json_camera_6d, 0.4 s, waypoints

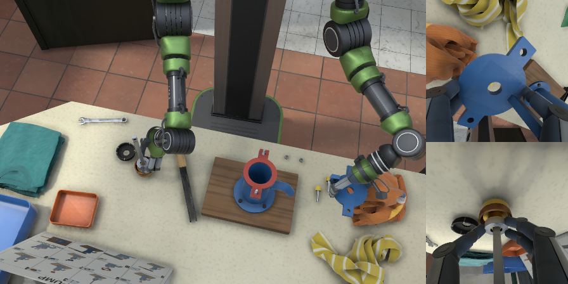R -221 65 1340, -44 56 70, 36 83 -44, 30, tips 0 -27 145, 12 20 145, -12 20 145. L 381 138 1190, -19 53 83, -92 19 -34, 66, tips 0 43 143, 12 -41 145, -12 -39 145. Camera 1277, 1 -46 -89
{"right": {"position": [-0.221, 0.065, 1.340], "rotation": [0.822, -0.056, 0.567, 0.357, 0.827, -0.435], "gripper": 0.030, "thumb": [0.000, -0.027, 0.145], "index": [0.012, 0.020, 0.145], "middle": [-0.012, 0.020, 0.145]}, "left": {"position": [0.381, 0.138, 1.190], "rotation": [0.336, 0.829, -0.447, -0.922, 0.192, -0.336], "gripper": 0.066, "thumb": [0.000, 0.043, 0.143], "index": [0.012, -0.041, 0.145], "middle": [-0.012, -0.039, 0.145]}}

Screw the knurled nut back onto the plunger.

{"right": {"position": [-0.223, 0.065, 1.341], "rotation": [0.857, 0.044, 0.513, 0.220, 0.870, -0.441], "gripper": 0.016, "thumb": [0.000, -0.012, 0.141], "index": [0.012, 0.011, 0.143], "middle": [-0.012, 0.010, 0.143]}, "left": {"position": [0.380, 0.137, 1.188], "rotation": [0.335, 0.829, -0.448, -0.922, 0.191, -0.336], "gripper": 0.051, "thumb": [0.000, 0.014, 0.137], "index": [0.012, -0.021, 0.143], "middle": [-0.012, -0.024, 0.144]}}
